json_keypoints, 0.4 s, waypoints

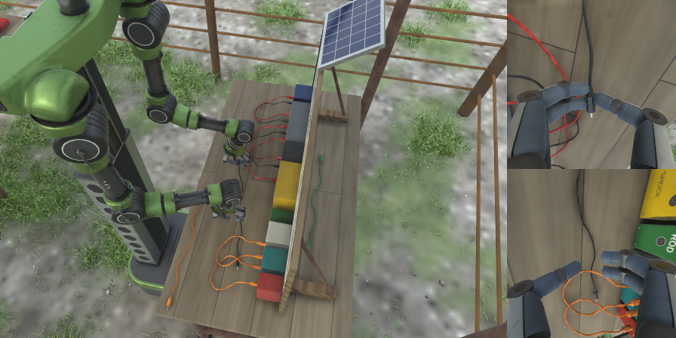R 393 -68 928, 28 11 -95, 94 15 29, 24, tips 0 -21 130, 12 20 130, -12 20 130. L 350 223 883, 17 -1 -99, -97 -17 -16, 6, tips 0 11 127, 12 -12 130, -12 -12 131. Base. Camera 591 -689 2248, -10 55 -83, 98 19 0
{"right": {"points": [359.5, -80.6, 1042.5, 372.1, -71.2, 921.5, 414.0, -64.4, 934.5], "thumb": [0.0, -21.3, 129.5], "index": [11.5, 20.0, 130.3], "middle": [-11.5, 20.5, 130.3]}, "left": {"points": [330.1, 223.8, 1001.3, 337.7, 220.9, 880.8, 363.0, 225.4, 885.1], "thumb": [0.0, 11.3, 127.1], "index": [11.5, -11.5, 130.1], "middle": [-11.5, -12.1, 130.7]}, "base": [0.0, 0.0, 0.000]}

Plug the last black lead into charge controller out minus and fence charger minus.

{"right": {"points": [367.2, -47.4, 1029.1, 372.1, -37.9, 907.5, 415.1, -30.6, 918.0], "thumb": [0.0, -21.7, 129.4], "index": [11.5, 19.9, 130.4], "middle": [-11.5, 20.7, 130.3]}, "left": {"points": [311.6, 369.0, 1001.8, 317.2, 372.0, 881.6, 336.7, 375.3, 884.2], "thumb": [0.0, 5.1, 124.1], "index": [11.5, -5.6, 127.1], "middle": [-11.5, -4.5, 127.0]}, "base": [0.0, -0.1, 0.000]}
